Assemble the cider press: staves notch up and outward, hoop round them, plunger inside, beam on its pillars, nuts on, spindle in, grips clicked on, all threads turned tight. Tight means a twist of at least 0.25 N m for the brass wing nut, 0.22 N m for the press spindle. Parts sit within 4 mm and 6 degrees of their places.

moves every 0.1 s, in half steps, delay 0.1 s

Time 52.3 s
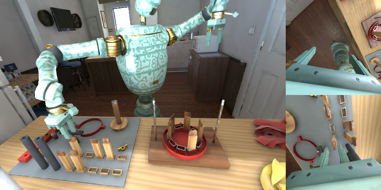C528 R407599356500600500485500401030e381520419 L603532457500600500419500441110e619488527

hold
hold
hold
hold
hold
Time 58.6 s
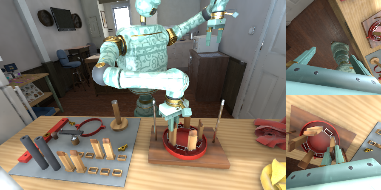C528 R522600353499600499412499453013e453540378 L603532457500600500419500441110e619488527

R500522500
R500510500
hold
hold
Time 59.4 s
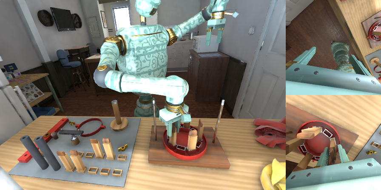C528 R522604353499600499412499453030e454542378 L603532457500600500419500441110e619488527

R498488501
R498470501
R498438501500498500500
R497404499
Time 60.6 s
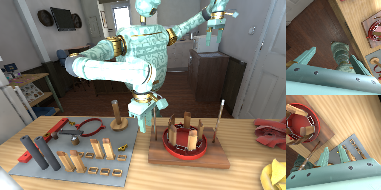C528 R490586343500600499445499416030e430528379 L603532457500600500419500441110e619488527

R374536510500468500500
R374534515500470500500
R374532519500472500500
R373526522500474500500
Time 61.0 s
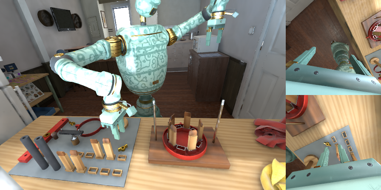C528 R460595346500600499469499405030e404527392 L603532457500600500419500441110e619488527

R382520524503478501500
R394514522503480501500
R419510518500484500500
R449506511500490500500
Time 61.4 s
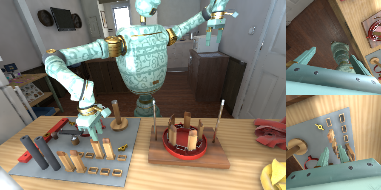C528 R437599351500600500484500401030e391523403 L603532457500600500419500441110e619488527

R473504505
R489502501
hold
hold
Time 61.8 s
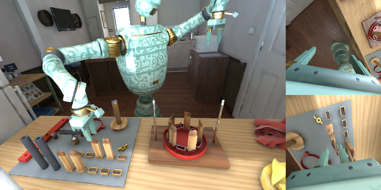C528 R434599351500600500485500401030e390523405 L603532457500600500419500441110e619488527

hold
R503514501498498501500
R503530501
R501546502
R501552502
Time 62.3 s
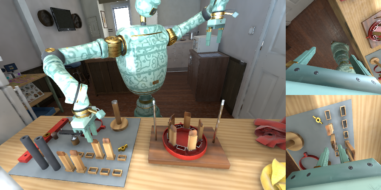C528 R434604351500600499486499401030e391524404 L603532457500600500419500441110e619488527

R500542500
R500528500500500500470
R501514502
hold
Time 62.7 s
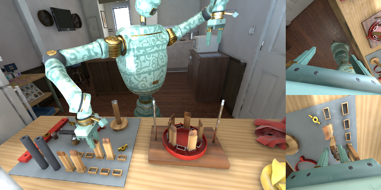C528 R434612351500600499486499401018e392525402 L603532457500600500419500441110e619488527

R498502501
R497498499
R497482499
R501462502
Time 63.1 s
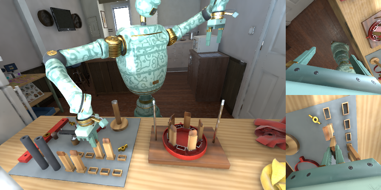C528 R434612351500600500486499401013e392525402 L603532457500600500419500441110e619488527

R509434520500498500500
R520420542500494500500
R535428570500490500500
R552446593500488500500
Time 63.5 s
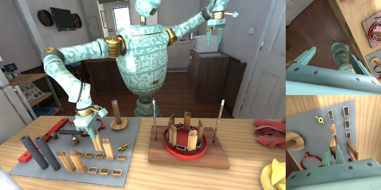C528 R437598357500600499489499401013e387521408 L603532457500600500419500441110e619488527

R571454596502486499500
R587458583503486501500
R604460565503486501500
R614460548502488499500
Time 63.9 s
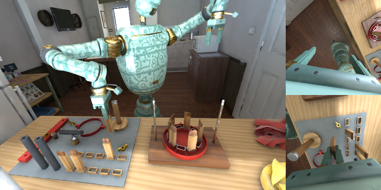C528 R453588375499600499499499400013e390522405 L603532457500600500419500441110e619488527

R618458535502490499500
R620458525500490500500e596520417
R622458517500490500500e607508420
R623456509500492500500
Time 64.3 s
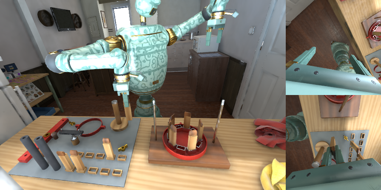C528 R478579382499600499507499400013e409526388 L603532457500600500419500441110e619488527

R623458505501494497500
R623458501501494497500
R622460496499492498500
R623466493499492498500
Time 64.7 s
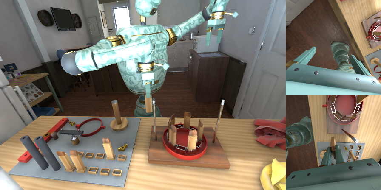C528 R505570383500600500512500401013e436524377 L603532457500600500419500441110e619488527

R622480492499494498500
R612500490499494498500
R584542492499496498500
R549582494
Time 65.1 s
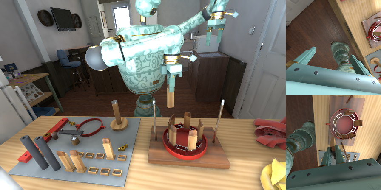C528 R530568381499600500517500401013e459523376 L603532457500600500419500441110e619488527

R519600497
R504594498
R497572499
R496544500
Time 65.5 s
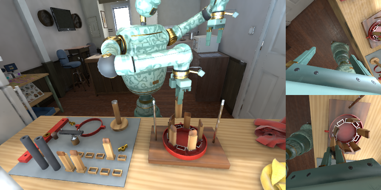C528 R534587380500600500517500401013e461534377 L603532457500600500419500441110e619488527

R497520499
hold
R498500501
hold
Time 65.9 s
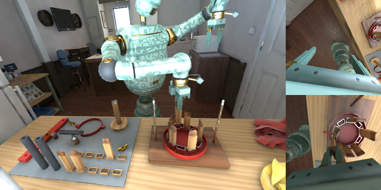C528 R534591380500600500517500401013e461535378 L603532457500600500419500441110e619488527

R500500500
R500508496500498500500
R500520491502498499500
R501528493
R500532496
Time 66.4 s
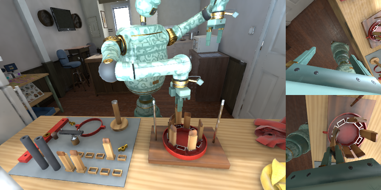C528 R534594379500600500518500402013e461536378 L603532457500600500419500441110e619488527

R500536500
R500536500
R500530500
R499524503e503520505
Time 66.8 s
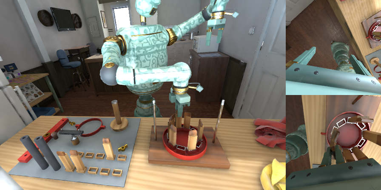C528 R534602379500600500517500402013e461541379 L603532457500600500419500441110e619488527

R499512503
hold
hold
R500500500501500502517
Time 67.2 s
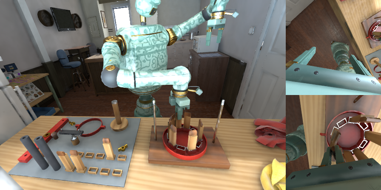C528 R534604379500600500517500402013e461543379 L603532457500600500419500441110e619488527

hold
R500500500500500500500
hold
R498488501
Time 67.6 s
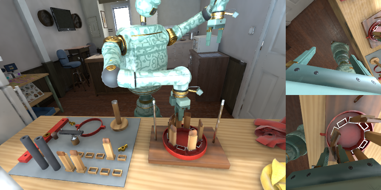C528 R534604379500600500517500402030e462543379 L603532457500600500419500441110e619488527

R498468501
R494438494
R487406484500502500500
R470402461500504500500
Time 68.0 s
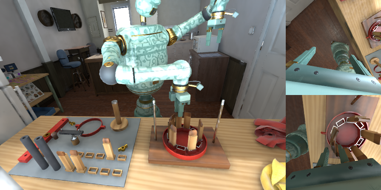C528 R533592377500600500517500401030e460536378 L603532457500600500419500441110e619488527

R446424432500508500500
R424456412501510502500
R409480406500512500500
R400496410500512500500
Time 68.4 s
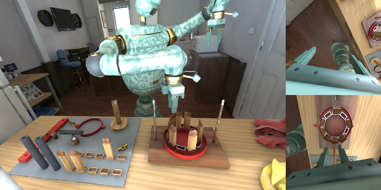C528 R518581360500600500510500401030e447528376 L603532457500600500419500441110e619488527

R393508423500512500500
R386520438500514500500e417510515
R380530453500514500500
R376536466498512501500
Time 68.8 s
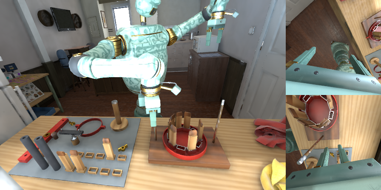C528 R498584347501600501501501400030e434528378 L603532457500600500419500441110e619488527

R373540483498512501500
R373542500499512503500
R372538511501512502500
R381534518500512500500
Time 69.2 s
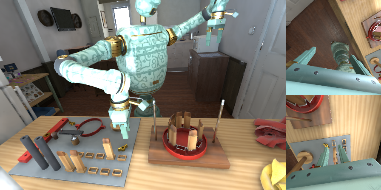C528 R471593344500600500493500400030e414530385 L603532457500600500419500441110e619488527

R392530523500510500500
R419522523500508500500
R445514516
R471508509
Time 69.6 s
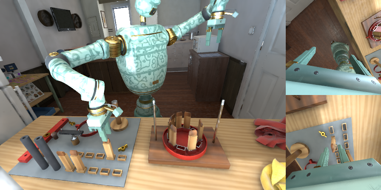C528 R449599349501600500486500401030e397526397 L603532457500600500419500441110e619488527

R488504504501502502500
R498500501
hold
hold
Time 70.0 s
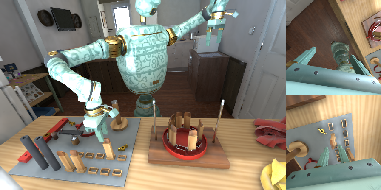C528 R447599349500600500485500401030e396526398 L603532457500600500419500441110e619488527

hold
R503514501500498500500
R505530502497496499500
R504546503
R501552502
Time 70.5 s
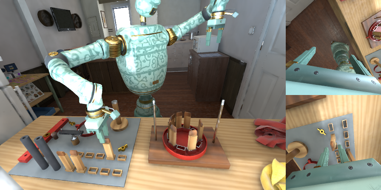C528 R448604349500600499487499401030e397528397 L603532457500600500419500441110e619488527

R498542501
R498528501500500500470
R500514500
R500504500
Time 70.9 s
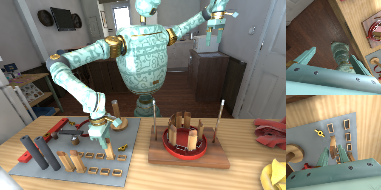C528 R448612349500600499487499401028e398530396 L603532457500600500419500441110e619488527

hold
R500498500
R500480500
R504458500
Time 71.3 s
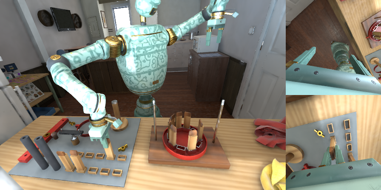C528 R448612349500600499487499401013e399530396 L603532457500600500419500441110e619488527

R523434501500504500500
R550418501500506500500
R580418498500508500500
R602424496500512500500
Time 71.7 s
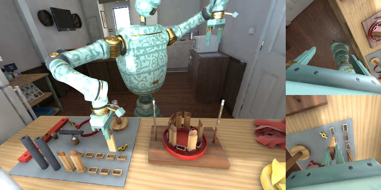C528 R458595349500600499483499401013e401528394 L603532457500600500419500441110e619488527

R611426495501512502500
R611428495501512502500
R612428497500512500500e586482452
R611428495499514498500e593478457
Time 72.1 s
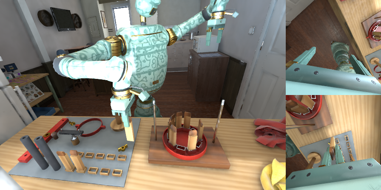C528 R479582348499600500475499403013e413528386 L603532457500600500419500441110e619488527

R611430495499514498500e600478463
R616434497500512500500e608474470
R619444498500512500500e617474477
R620454495499514498500e615474486
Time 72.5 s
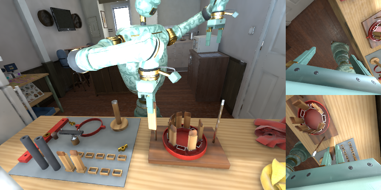C528 R507566347499600500464500407013e441522376 L603532457500600500419500441110e619488527

R615480495499514498500
R603510497499512498500
R572560498
R536602499499504498500
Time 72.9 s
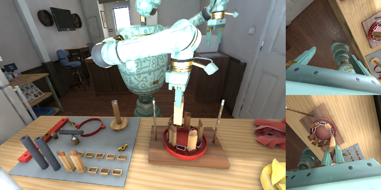C528 R528568347500600500457500410013e462522376 L604532457500600500419500441110e619488527

R510614497
R499604498
R497576499
R498546501
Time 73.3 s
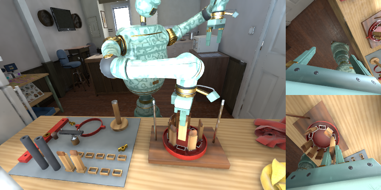C528 R529589346500600500456500410013e463533378 L603532457500600500419500441110e619488527

R498520501
hold
hold
R498500501
hold
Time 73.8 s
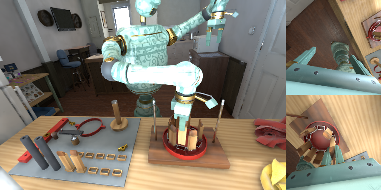C528 R529592346500600500456500410013e463535378 L603532457500600500419500441110e619488527

hold
R497510499498500501500
R497520499
R498530501
R500534500
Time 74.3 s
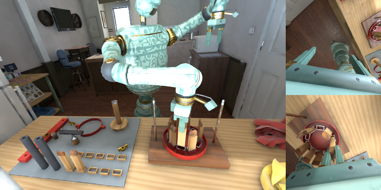C528 R529595346500600499456499410013e464537378 L603532457500600500419500441110e619488527

R500536500
R498534501
R499528503
R498522501
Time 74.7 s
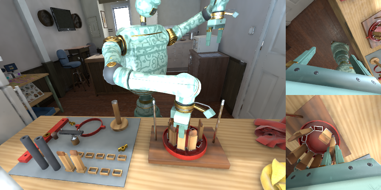C528 R529602346500600499456499410013e464541379 L603532457500600500419500441110e619488527

R500512500
hold
hold
hold
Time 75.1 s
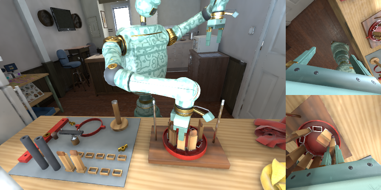C528 R529604346500600499456499410013e465542379 L603532457500600499419500441110e619488527

R498502501500500500517
hold
hold
hold
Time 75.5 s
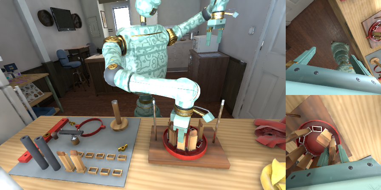C528 R529605346500600499456499410030e464542379 L603532457500600500419500441110e619488527

R501486502
R501468502e498488496
R498438501e492474493
R494404501500502500500e487454489
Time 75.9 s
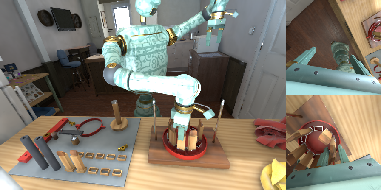C528 R529598346500600499456499410030e463539379 L603532457500600500419500441110e619488527

R472392503500512500500
R438406508501526502500
R405438510501540502500
R380472509500552500500
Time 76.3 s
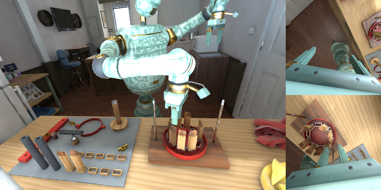C528 R518579347500600498441499419030e451530376 L603532457500600500419500441110e619488527

R368498511500560500500
R365514510503564501500
R368528511503564501500
R370536508501566502500
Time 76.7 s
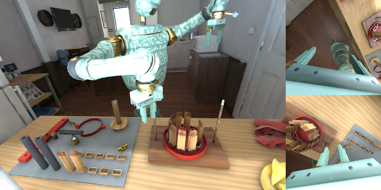C528 R490581349500600499412500453030e424532381 L603532457500600500419500441110e619488527

R371540505501570502500
R372538502501572502500
R375532499501574502500
R383524497501576502500
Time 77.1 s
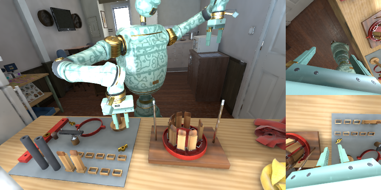C528 R466589350500600500400499497030e408532389 L603532457500600500419500441110e619488527

R392520494500576500500
R400516490498576501500
R407514486498578501500
R415514484501576502500
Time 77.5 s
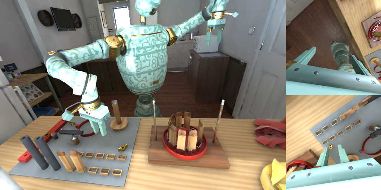C528 R444593348500600500414500551030e395526399 L603532457500600500419500441110e619488527

R424514481501576502500
R433514477500576500500
R441512475498578501500
R449512473498576501500
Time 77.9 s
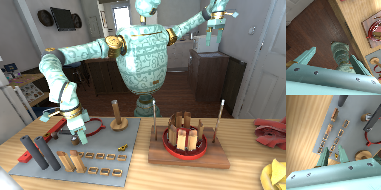C528 R426596343500600501462499593030e391523403 L603532457500600500419500441110e619488527

R458512472498572501500
R468510474500562500500
R477508478500548500500
R488506486498530501500
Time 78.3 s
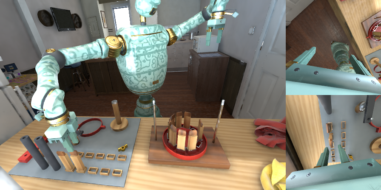C528 R419599338501600500504499600030e392524402 L603532457500600500419500441110e619488527

R494502492499516503500
R496500497
R500500500500502500500
hold
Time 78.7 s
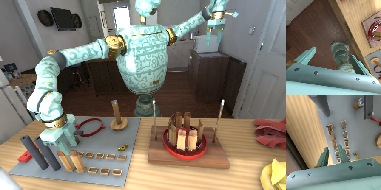C528 R418599336500600500515500599030e393525401 L603532457500600500419500441110e619488527

hold
R500512500499498498500
R500530500498496496500
R500546500
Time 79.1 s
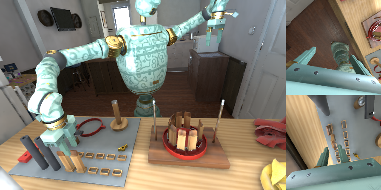C528 R418602336501600500514500599030e393526401 L603532457500600500419500441110e619488527

R500552500
R500544500
R501530502500500500470
R498512501
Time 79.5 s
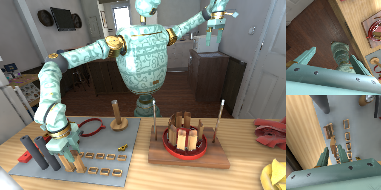C528 R418611336501600500513500599027e395529400 L603532457500600500419500441110e619488527

hold
hold
R498500501
R498482501
R504460503501498502500
